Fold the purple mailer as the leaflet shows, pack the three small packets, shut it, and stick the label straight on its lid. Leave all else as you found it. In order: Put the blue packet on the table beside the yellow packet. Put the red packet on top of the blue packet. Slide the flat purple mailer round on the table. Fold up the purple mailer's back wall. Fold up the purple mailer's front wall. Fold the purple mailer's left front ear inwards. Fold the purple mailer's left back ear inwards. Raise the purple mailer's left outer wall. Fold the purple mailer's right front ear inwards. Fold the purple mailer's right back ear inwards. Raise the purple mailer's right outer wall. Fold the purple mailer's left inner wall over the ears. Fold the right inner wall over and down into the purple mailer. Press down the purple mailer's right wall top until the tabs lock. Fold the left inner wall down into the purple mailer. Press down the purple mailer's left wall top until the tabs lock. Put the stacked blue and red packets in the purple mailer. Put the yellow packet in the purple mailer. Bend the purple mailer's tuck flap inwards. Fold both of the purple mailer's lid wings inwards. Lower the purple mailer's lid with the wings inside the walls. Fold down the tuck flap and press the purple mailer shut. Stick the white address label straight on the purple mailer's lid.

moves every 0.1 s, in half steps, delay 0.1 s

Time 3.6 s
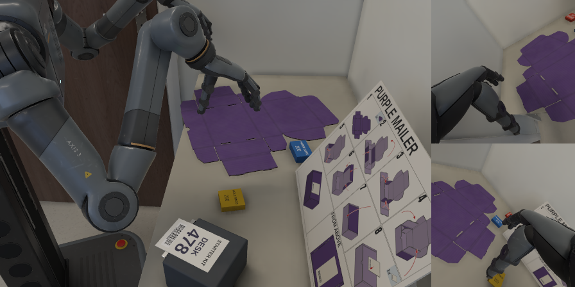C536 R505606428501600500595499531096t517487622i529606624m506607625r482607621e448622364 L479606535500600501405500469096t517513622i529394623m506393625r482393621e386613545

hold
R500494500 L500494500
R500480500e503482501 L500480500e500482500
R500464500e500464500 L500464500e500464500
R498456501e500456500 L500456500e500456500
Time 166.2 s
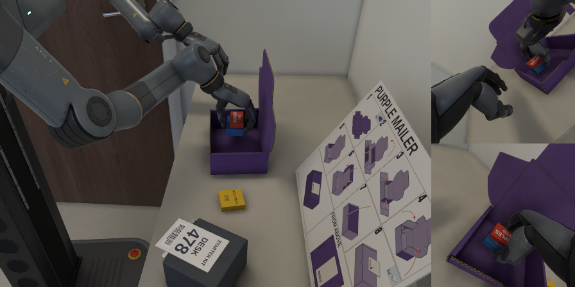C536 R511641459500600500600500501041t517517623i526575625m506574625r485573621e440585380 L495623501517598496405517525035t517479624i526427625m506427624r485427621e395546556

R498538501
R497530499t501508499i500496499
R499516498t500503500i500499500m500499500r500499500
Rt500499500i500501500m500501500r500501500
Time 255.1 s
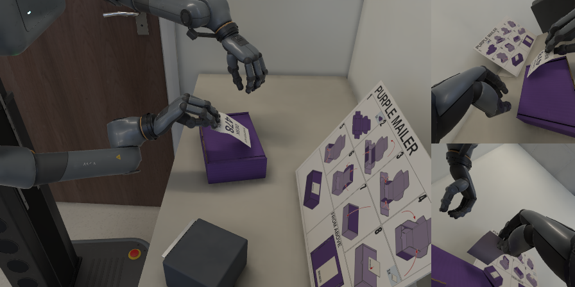C536 R497618432594534499534406500000t517540623i524552624m506552624r487548621e392594365 L518615468512598487431518570018t517471624i525436625m506436625r486435621e422567540

R506502523501486502500
hold
R500498500
R500498500
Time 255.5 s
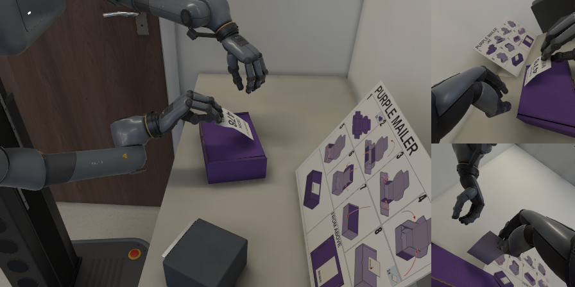C536 R498618436594534506534406503000t517540623i524552624m506552624r487548621e396594364 L518615468512598487431518570018t517471624i525436625m506436625r486435621e422567540

hold
hold
R503514503500502500500
R504526505500504500500
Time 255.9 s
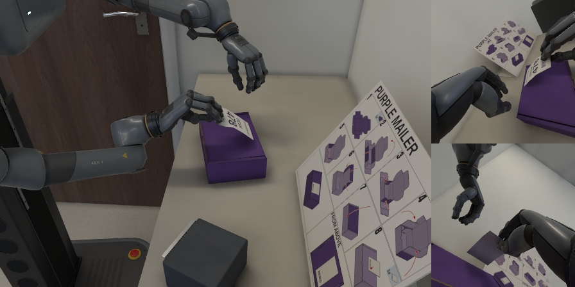C536 R498618436594535506534406503000t517540623i524552624m506553624r487548621e396594364 L518615468512598487431518570018t517471624i525436625m506436625r486435621e422567540

R501530504
R498528501499500504500
R494528500500500506500
R490526497501500508500
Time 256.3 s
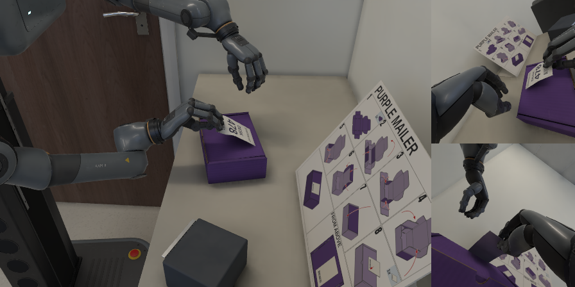C536 R498625437593536505536407502000t517540623i524552624m506553624r487548621e398595367 L518615468512598487431518570018t517471624i525436625m506436625r486435621e422567540

R490522497499500509500
R491520499499500509500
R492518501499500511500
R496516499499500509500
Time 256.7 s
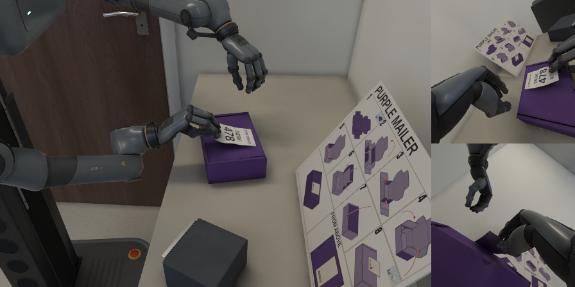C536 R496630437590542505542409502000t517540623i524552624m506553624r487548621e397595367 L518615468512598487431518570018t517471624i525436625m506436625r486435621e422567540

R497508499499500504500
hold
R500500500
hold
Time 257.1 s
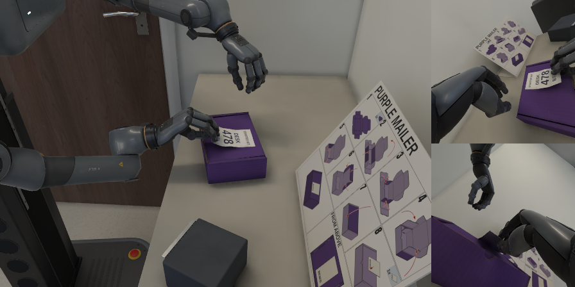C536 R496632437589545505545411503000t517540623i524552624m506553624r487548621e396595367 L518615468512598487431518570018t517471624i525436625m506436625r486435621e422567540

L498502494503500501500
L497512467509504508500
L493522437515508514500
L493526422521508518500
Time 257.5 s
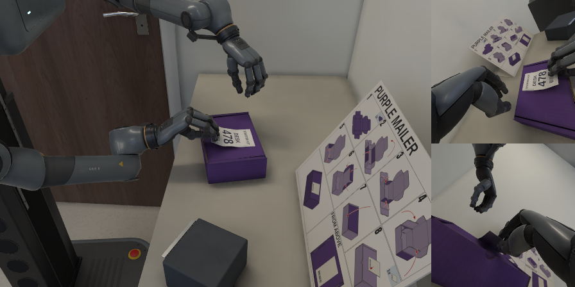C536 R496632437589545505545411503000t517540623i524552624m506553624r487548621e396595367 L518617464508599492432512572018t517471624i525436625m506436625r486435621e424568538

L492528420521508518500
L493528422521508518500
L492530427521508518500
L493542443520508516500
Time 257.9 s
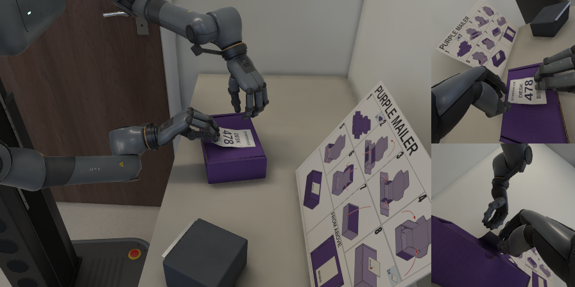C536 R496632437589545505545411503000t517540623i524552624m506553624r487548621e396595367 L515624447494599508436490576018t517471624i525436625m506436625r486435621e437571525

Ri500497499m500495498r500499500 L494556464518508515500
L494548483511504509500
L496532495503502503500
L496522501
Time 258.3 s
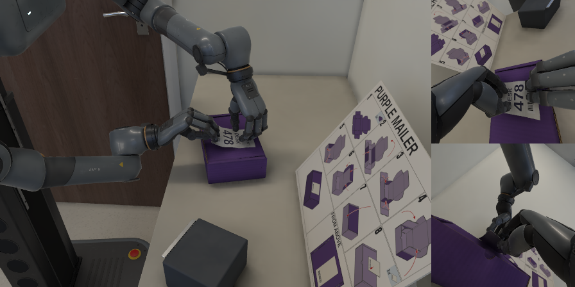C536 R496632437589545505545411503000t517540623i524553624m506552624r487548621e396595367 L514634440485597520441475577018t517471624i525436624m506437625r486435621e445572514

R498498501 L495524504
R503492501t501507498m500496498r500499500 L495524504i500498501m500497501
R504486501t501505498i500498499m500497498 Li500496502
R504488499t500502500i500499500m500499500 L494522508m500494502
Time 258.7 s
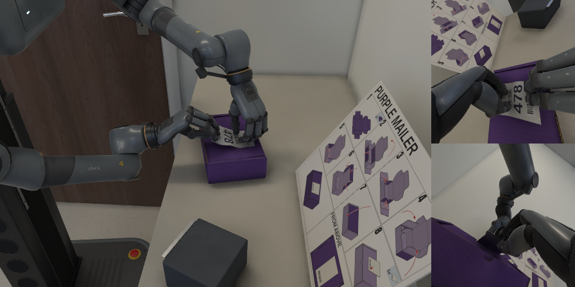C536 R496631437589545505545411503000t517539623i524553624m506552624r487547621e396595367 L514635439486597518441477577014t517471624i525440623m506440623r486435621e445573513

R500494500t500499500i500501500m500501500r500501500 Li501493503m500493502
Ri500502500m500502500r500502500 Li501491503m500492503
Rt500499500i500503500m500502500r500503500 Lm500492503
Rt500499499i500503500m500503500r500504500 Li501490503
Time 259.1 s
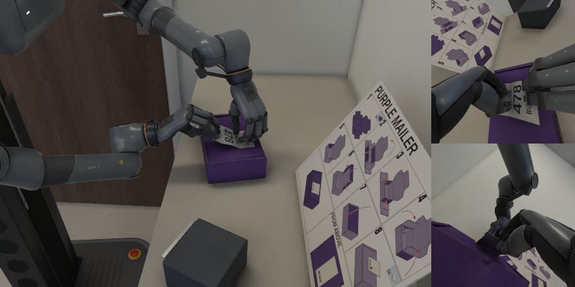C536 R496630437589545505545411503000t517537624i524554624m506553624r487548621e396595367 L514635439487597518441478577015t517471624i525440623m506438623r486435621e445573513

Rt500495499i501506500m500507500r499508500 Li501489503m500492503
Rt500492499i501508500m500510500r499514500 Li501488503
Rt500492500i501507501m500508500 Li501487503m500491503
Rt500494500r499508500 Li501487503
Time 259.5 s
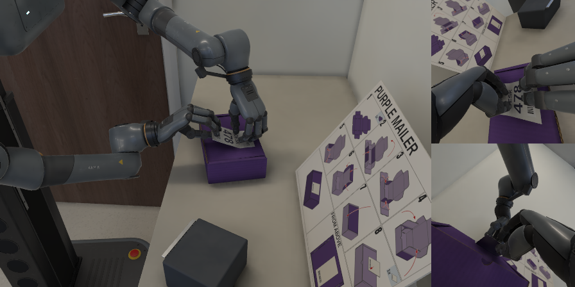C536 R496630437589545505545411503015t517529623i525561624m506562624r486559621e396595366 L514634439487597518441478577015t517471624i525440624m506438623r486435621e445573513

R503500501499500504500t500496500 Li501486503
R506500500498500518500i500501500 Li501486503m500491504
R508500499496502531500t500500499e458496512 Li501485503
R509500501495502535500t500501500
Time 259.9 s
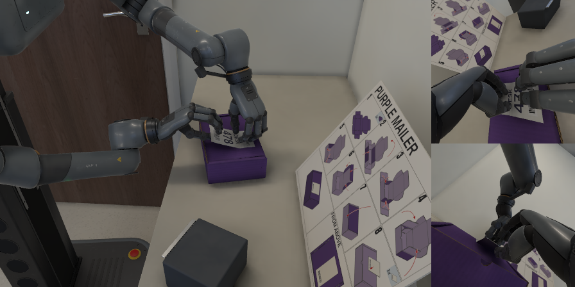C536 R496630437585553504553415504023t517524623i525564625m506564624r486564621e394595366 L514634440487597518441478577016t517471624i525439624m506437624r486435621e445573513

R507500502496500537500t500502500e458496525 Li501484503
R504502501496500537500t500502500e463496527 Lm500491504
R504502501496500537500t500502500e466494537 Li501484503
R504502499496500537500t500502500e469494546 Li501483503
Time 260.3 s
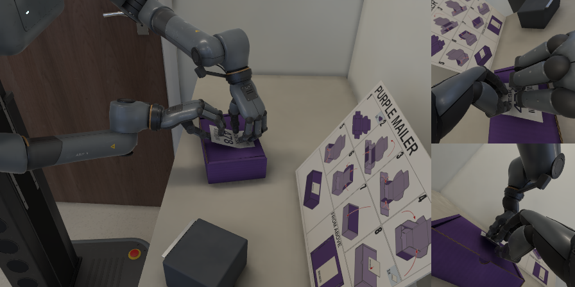C536 R497630437568574501574433506021t517526623i525564625m506564624r486564621e385594372 L514634440487597518441478577017t517471624i525438624m506436624r486435621e445573513

R500504500495500534500t500503500e477494544
R485502499496498520500e482496510 Li502482503
R467498496e485496474 Lm500491504
R459498493499500503500e490496457
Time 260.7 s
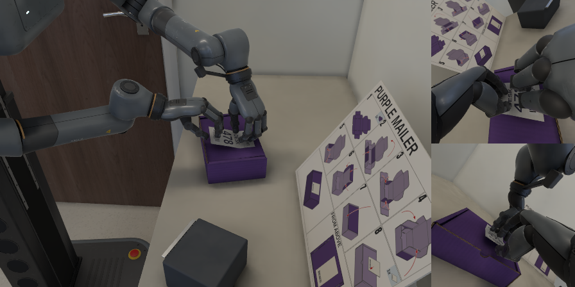C536 R493630437552585500585448508018t517529623i525564625m506564624r486564621e380592379 L514634440487598518441478578017t517471624i525438624m506436624r486435621e445573513

R464498493e492496458 Li502482503
R480500496e495498474 Li502481503
hold
hold
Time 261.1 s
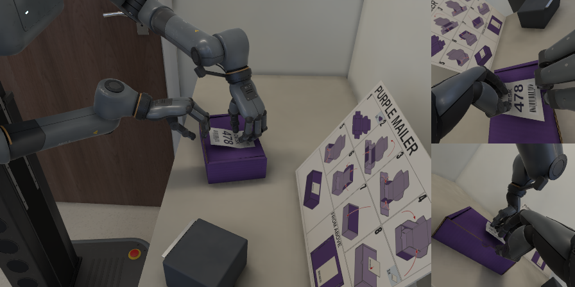C536 R486630436552585499585448508018t517529623i525564625m506564624r486564621e378592371 L514634440487597518441478577018t517471624i525437624m506435624r486435621e445573513

Li502481503m500492504
hold
Li502480503
R508502499
R510504499 Li502480502
